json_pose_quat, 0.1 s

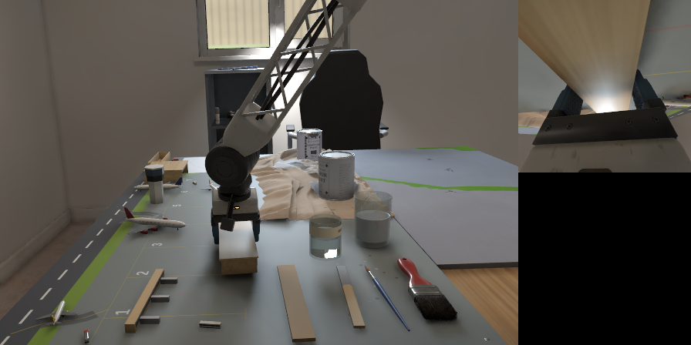R 595 707 36, 26 1 -97, -7 100 0, 76. Camera -396 661 414, 97 -1 -23, -2 -100 -3
{"arm": {"position": [0.595, 0.707, 0.036], "rotation": [0.129, -0.035, 0.991, 0.003], "gripper": 0.076}}

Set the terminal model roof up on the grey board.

{"arm": {"position": [0.596, 0.707, 0.075], "gripper": 0.066}}
